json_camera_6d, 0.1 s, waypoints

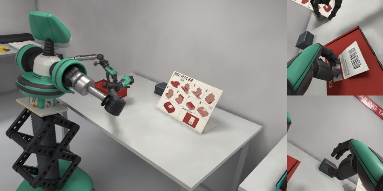R -101 -86 1877, 43 27 86, 39 -92 9, 30, tips 15 24 124, 24 69 125, 6 69 125, -10 40 66, -21 39 60. L -257 -97 2010, -6 91 42, -92 -21 34, 11, tips 14 -34 125, 23 -60 125, 6 -61 125, -10 -40 66, -21 -39 60. Base. Camera 858, 6 -91 -42
{"right": {"position": [-0.101, -0.086, 1.877], "rotation": [-0.813, -0.294, 0.502, 0.389, -0.917, 0.093], "gripper": 0.030, "thumb": [0.015, 0.024, 0.124], "index": [0.024, 0.069, 0.125], "middle": [0.006, 0.069, 0.125], "ring": [-0.010, 0.040, 0.066], "little": [-0.021, 0.039, 0.060]}, "left": {"position": [-0.257, -0.097, 2.010], "rotation": [-0.398, 0.361, -0.843, -0.915, -0.215, 0.341], "gripper": 0.011, "thumb": [0.014, -0.034, 0.125], "index": [0.023, -0.060, 0.125], "middle": [0.006, -0.061, 0.125], "ring": [-0.010, -0.040, 0.066], "little": [-0.021, -0.039, 0.060]}, "base": [0.000, 0.000, 0.000]}

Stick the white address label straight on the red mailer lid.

{"right": {"position": [-0.098, -0.086, 1.880], "rotation": [-0.811, -0.296, 0.505, 0.392, -0.915, 0.093], "gripper": 0.030, "thumb": [0.015, 0.024, 0.124], "index": [0.024, 0.069, 0.125], "middle": [0.006, 0.069, 0.125], "ring": [-0.010, 0.040, 0.066], "little": [-0.022, 0.039, 0.059]}, "left": {"position": [-0.258, -0.087, 2.017], "rotation": [-0.400, 0.356, -0.845, -0.914, -0.217, 0.342], "gripper": 0.017, "thumb": [0.010, -0.030, 0.125], "index": [0.024, -0.062, 0.126], "middle": [0.006, -0.065, 0.127], "ring": [-0.010, -0.040, 0.066], "little": [-0.021, -0.039, 0.060]}, "base": [0.000, 0.000, 0.000]}
